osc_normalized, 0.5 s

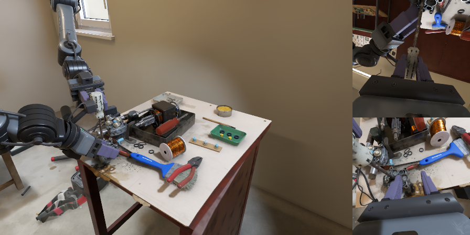R 304 56 57, 5 72 -70, 100 -8 -2, 50. L 256 81 170, 92 -32 -25, 32 95 -2, 28. Base. Camera 768 -255 440, -51 72 -47, 81 59 1

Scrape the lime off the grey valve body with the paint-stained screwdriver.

[0.000, 0.000, 0.000, 0.000, 0.000, 0.000, -0.06, -0.022, -0.070, 0.000, 0.000, 0.000, 0.000, 1.00, 0.000, 0.000, 0.000]
